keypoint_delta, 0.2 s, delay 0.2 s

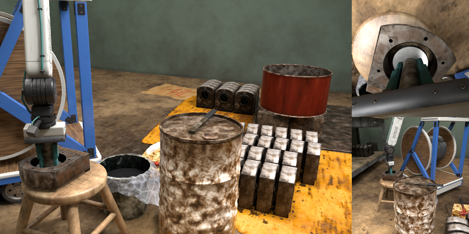R -377 472 955, 0 100 0, -98 0 -21, 30. Camera 807, 0 32 95, 100 -2 0

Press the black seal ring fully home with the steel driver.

R500491499490500498510500502
